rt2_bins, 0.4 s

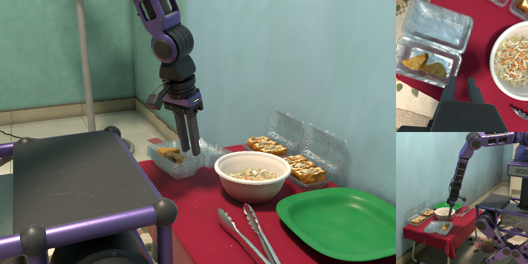R 483 229 90, 18 9 -98, 41 -91 -1, 22. Camera 161 -570 434, 37 87 -33, 92 -39 -1

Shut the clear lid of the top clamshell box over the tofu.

0 123 113 102 125 132 90 184
